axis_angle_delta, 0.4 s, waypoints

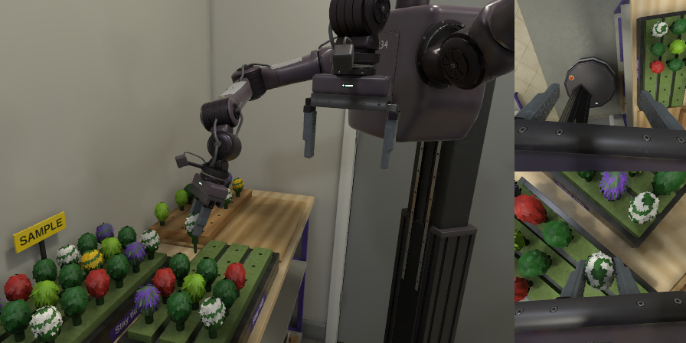R 542 -55 172, 37 8 -92, 24 -97 1, 36. L 332 260 416, 0 0 -100, 72 -70 0, 110. Base. Camera 616 760 546, -26 -93 -28, -96 26 2

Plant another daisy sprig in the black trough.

right position: 0.9 2.7 -1.2; rotation: 0.52 -0.34 -0.78 0.6; gripper: 3.2
left position: 0.0 0.0 0.0; rotation: -0.91 0.42 0.01 0.1
base: 0.0 0.0 0.0
